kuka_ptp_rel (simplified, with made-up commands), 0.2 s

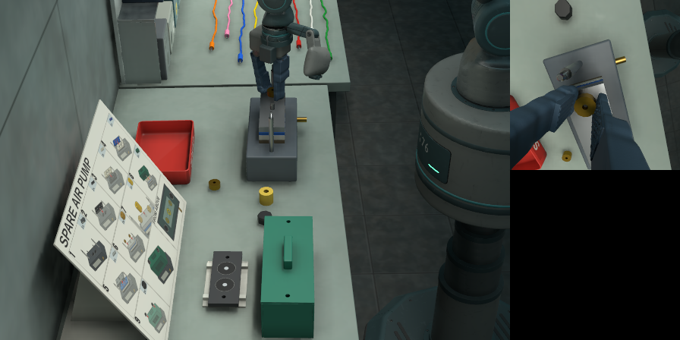R joints 25 29 119 0 32 -63, 454 -200 131, 0 0 -100, -61 80 0, 23. Torso joints 264. Camera 965 1348 1146, -22 -77 -60, -95 30 -2

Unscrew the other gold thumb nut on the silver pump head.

PTP_REL {A1 0.62, A2 -0.09, A3 0.15, A4 0.00, A5 0.00, A6 -24.60}
GRIP(0.0)
